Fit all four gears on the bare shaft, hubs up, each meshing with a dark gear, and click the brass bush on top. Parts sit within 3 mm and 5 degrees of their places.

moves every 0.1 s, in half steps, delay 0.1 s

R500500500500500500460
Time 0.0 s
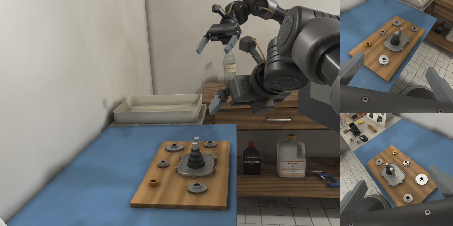C516 R536535561446555437426504567110e634523605 L533553438475556579596507526110e552528323

R495508494502500499460
R487520487502500499460
R472538476504500496460
R460556464506500495500
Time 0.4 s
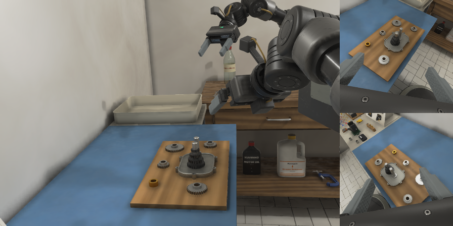C516 R533540558446557438426503567066e631523606 L533553438475556579596507526110e552528323

R450570453510500493500
R448574450512500492500
R447576448512500492500
R446576451512500492500
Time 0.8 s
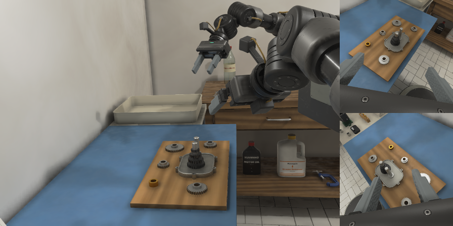C516 R522555548450565442426503567055e615523610 L533553438475556579596507526110e552528323

R446578451513500491500
R446578451513500489500
R446576451513500489500
R446576451513500491500
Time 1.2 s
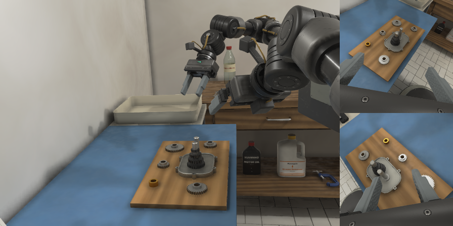C516 R511572537456573448425503567055e590526611 L533553438475556579596507526110e552528323

R448578450513500491500
R449576452513502491500
R449576452513502491500
R446576451513500491500e390534454
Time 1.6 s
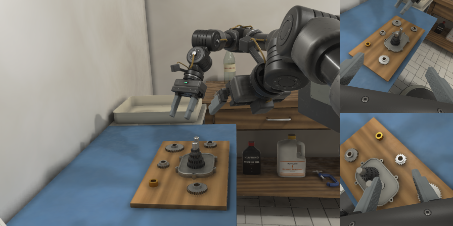C516 R498590525462581456426501567055e565534605 L533553438475556579596507526110e552528323

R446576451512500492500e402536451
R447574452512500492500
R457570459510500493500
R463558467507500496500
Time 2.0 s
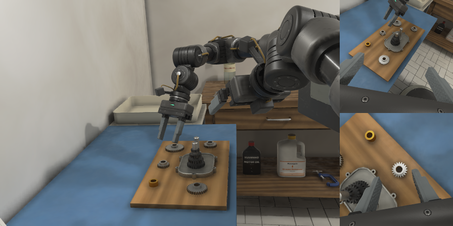C516 R488606516467586462425501566055e546542594 L533553437475556579596506526110e552528323

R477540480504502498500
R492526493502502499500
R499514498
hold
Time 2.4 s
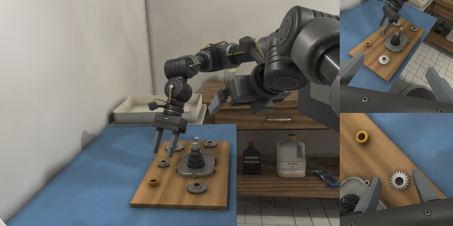C516 R486611514467587463426500567055e542546590 L533553438475556579596507526110e552528323

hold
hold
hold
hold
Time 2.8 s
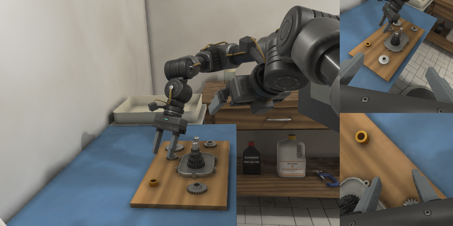C516 R486611514467587463426500567055e542546590 L533553437475556579596506526110e552528323

R501498502
R504496509
R508496516
R510502520
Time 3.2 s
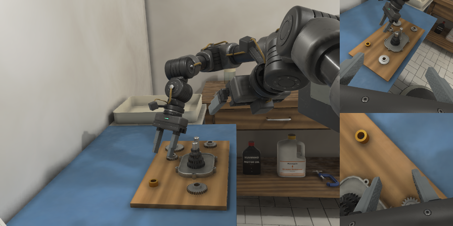C516 R486610516467587463426500567055e544545591 L533553437475556579596506526110e552528323

R508508516
R504512509
R502510504
hold
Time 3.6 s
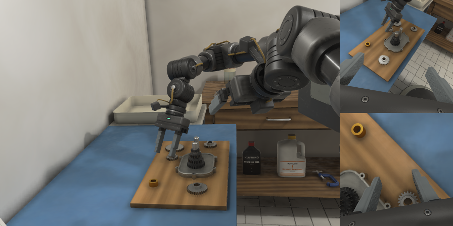C516 R488612518467587463426500567055e546546593 L533553438475556579596506526110e552528323

hold
hold
R503498505500504500500
R505498511500510500500
R510496515501520502500
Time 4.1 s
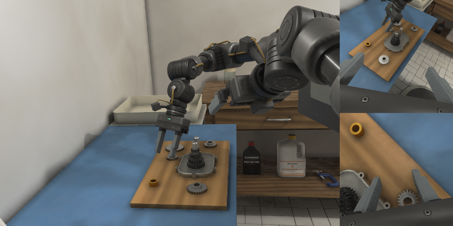C516 R488612519466587464428500569055e547545594 L533553437475556579596506526110e552528323

R512494521500526500500
R513492522500530500500
R512494525500532500500
R512496523500534500500
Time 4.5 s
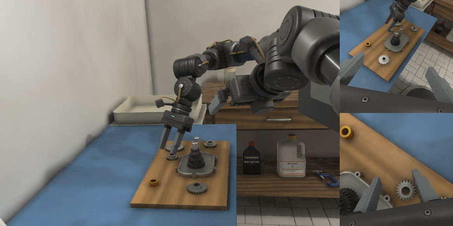C516 R491611524459587472444500583055e549544596 L533553438475556579596506526110e552528323

R512498523500532500500
R512502521502526499500
R510506515502518499500
R505508506500510500500
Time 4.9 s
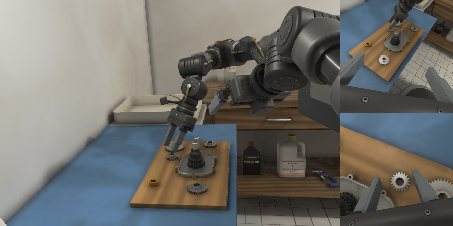C516 R493611528454587481462500592055e550544596 L533553438475556579596506526110e552528323

R502510504
R501508502
hold
hold
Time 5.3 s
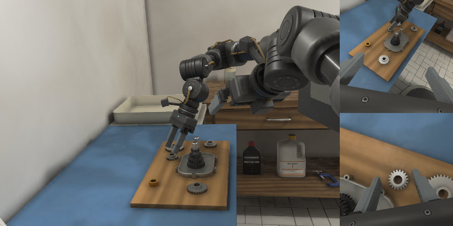C516 R493612528454587482463500593055e550545596 L533553438475556579596506526110e552528323

hold
R497510499500500500483
R497522499
R500524500
R500518500
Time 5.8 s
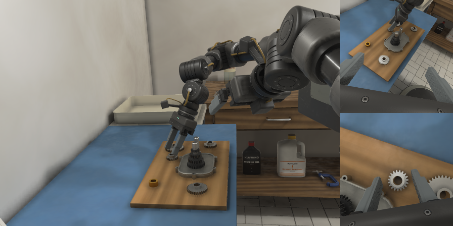C516 R493615528454587482463500593038e551546596 L533553437475556579596506526110e552528323

R500510500
hold
hold
R500500500500500500463
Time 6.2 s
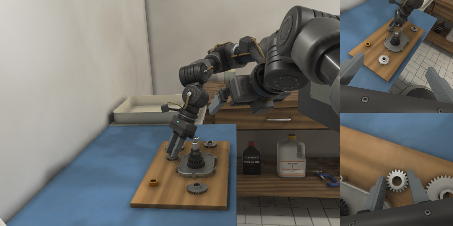C516 R493617528454587482463500593038e551547596 L533553437475556579596506526110e552528323

hold
hold
hold
R502496499500498500500
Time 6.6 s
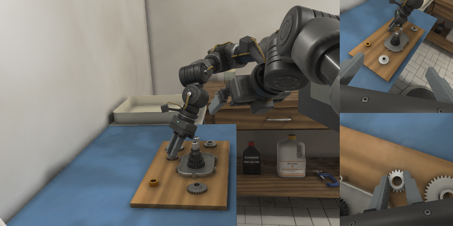C516 R493617528454587482463500593025e551547596 L533553437475556579596506526110e552528323

R502480499500494500500
R504458498500490500500
R512432492500480500500
R522416485500468500500e510458511
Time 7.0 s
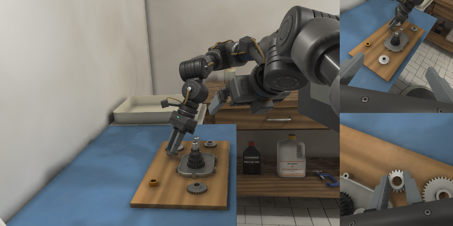C516 R494609528456587478456500590025e552543597 L533553438475556579596506526110e552528323

R533416477500462500500e509454509
R543424470500460500500
R555436462500460500500
R564450457499462498500
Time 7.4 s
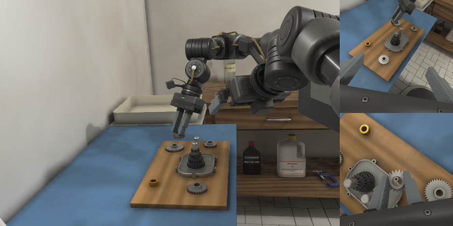C516 R503593522463587467432499574025e553535599 L533553438475556579596506526110e552528323

R565474456501466497500
R558496460501472497500
R534512474499484498500
R512516492
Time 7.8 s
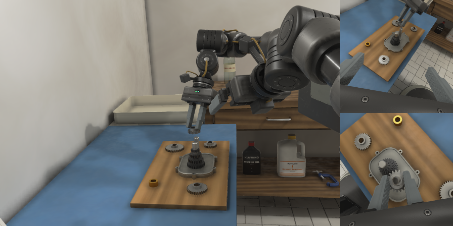C516 R514591514471587461420500559025e552535598 L533553437475556579596506526110e552528323

hold
hold
R502500499
hold
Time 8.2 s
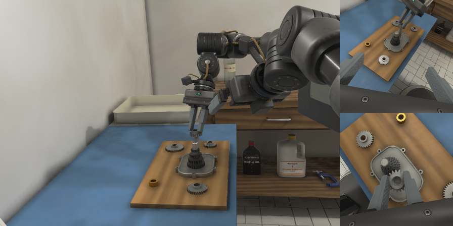C516 R514592514471587460419500559025e552535599 L533553438475556579596506526110e552528323

hold
R500504500
R499508498
R501508497
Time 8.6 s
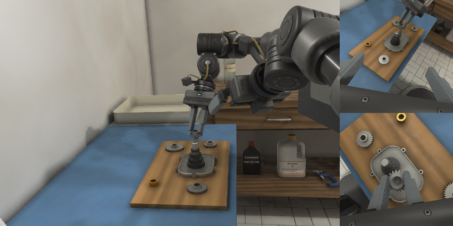C516 R514593514471587460419500559025e552536598 L533553438475556579596506526110e552528323

R501506497
R500508500
R500512500
R502520499
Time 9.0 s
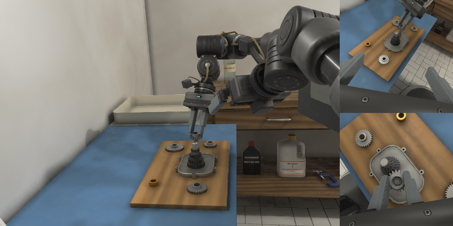C516 R514595514471587461419500559025e552537598 L533553438475556579596506526110e552528323

R500530500
R500538500
R502542499
R502544499
